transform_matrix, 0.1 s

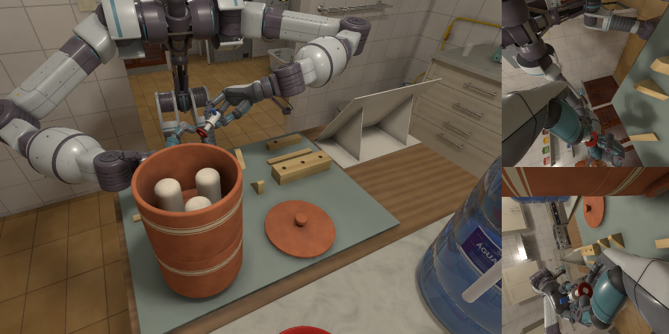R 572 -37 218, -56 73 38, 37 64 -67, 17, tips 25 31 134, 26 82 135, 9 55 81. L 540 11 229, 40 -83 -40, 90 43 0, 0, tips 25 -48 152, 31 -63 154, 6 -70 154. Base. Camera 1247 -149 656, -71 28 -64, 35 94 2
right matrix: 0.736 0.374 -0.565 0.572 0.235 0.641 0.731 -0.037 0.635 -0.670 0.384 0.218; gripper: 0.017; thumb: 0.025 0.031 0.134; index: 0.026 0.082 0.135; middle: 0.009 0.055 0.081
left matrix: -0.174 0.901 0.397 0.540 0.362 0.433 -0.825 0.011 -0.916 0.000 -0.402 0.229; gripper: 0.000; thumb: 0.025 -0.048 0.152; index: 0.031 -0.063 0.154; middle: 0.006 -0.070 0.154
base: 0.000 0.000 0.000

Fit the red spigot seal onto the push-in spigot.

right matrix: 0.737 0.373 -0.564 0.574 0.232 0.644 0.729 -0.032 0.635 -0.668 0.388 0.221; gripper: 0.002; thumb: 0.024 0.034 0.132; index: 0.027 0.077 0.134
left matrix: -0.173 0.901 0.397 0.540 0.362 0.433 -0.825 0.011 -0.916 0.001 -0.401 0.230; thumb: 0.024 -0.068 0.144; index: 0.029 -0.049 0.148; middle: 0.006 -0.064 0.151
